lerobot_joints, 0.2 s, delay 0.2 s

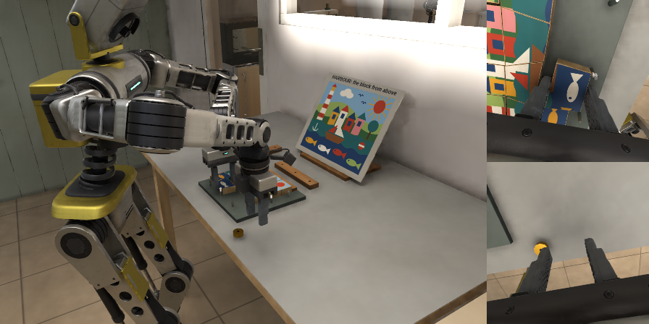R joints 101 41 -117 107 -88 69 30, 419 -171 87, 0 0 -100, 56 -83 0, 45. L joints 69 34 -94 123 67 -87 30, 310 87 36, 0 0 -100, -87 -50 0, 45. Torso joints 431. Base. Camera 468 -977 601, -8 90 -42, 100 7 -5
{"right_j1.pos": 100.8, "right_j2.pos": 40.9, "right_j3.pos": -117.0, "right_j4.pos": 107.5, "right_j5.pos": -88.0, "right_j6.pos": 68.6, "right_j7.pos": 30.2, "right_grip.pos": 41, "left_j1.pos": 68.8, "left_j2.pos": 34.4, "left_j3.pos": -93.7, "left_j4.pos": 122.7, "left_j5.pos": 66.5, "left_j6.pos": -86.6, "left_j7.pos": 29.8, "left_grip.pos": 41, "t1.pos": 430.7, "forward.pos": 0.0, "left.pos": 0.0, "turn_left.pos": 0.0}

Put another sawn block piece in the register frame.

{"right_j1.pos": 100.7, "right_j2.pos": 40.9, "right_j3.pos": -117.0, "right_j4.pos": 107.5, "right_j5.pos": -88.0, "right_j6.pos": 68.6, "right_j7.pos": 30.2, "right_grip.pos": 41, "left_j1.pos": 68.5, "left_j2.pos": 34.6, "left_j3.pos": -93.9, "left_j4.pos": 122.7, "left_j5.pos": 66.1, "left_j6.pos": -86.3, "left_j7.pos": 29.6, "left_grip.pos": 43, "t1.pos": 430.7, "forward.pos": -0.2, "left.pos": 0.1, "turn_left.pos": 0.0}
